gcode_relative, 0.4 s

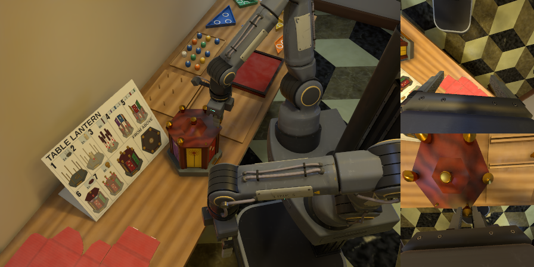R 336 -208 1023, 0 0 -100, -57 -82 0, 23. L 435 222 1124, 0 0 -100, 0 100 0, 110. Base. Camera 556 573 1987, -12 -60 -79, -98 20 0

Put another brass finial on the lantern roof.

T1 G91 G1 X-0.2 Y0.5 Z-1.3 A0.0 B0.0 C0.0 S0.0
